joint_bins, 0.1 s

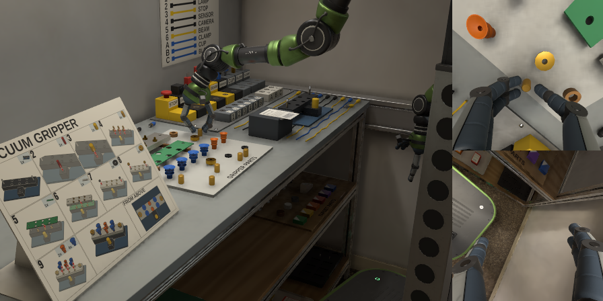R joints 14 -34 74 14 -48 16, 147 -235 720, 44 -24 -87, 64 -60 49, 126, tips 0 -75 146, 12 74 147, -12 74 147. L joints 16 18 63 -29 -54 -128, 577 401 898, -3 -5 -100, 55 83 -6, 21, tips 0 19 145, 12 -18 147, -12 -18 146. Torso joints 823. Base. Camera -642 1526 1440, 65 -67 -35, -71 -70 1

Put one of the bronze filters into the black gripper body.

128 128 128 128 128 128 255 128 128 128 128 128 128 128 128 128 128 128 128 128 128 128 41 128 128 128 128 128 128 128 128 128 128 128 128 128
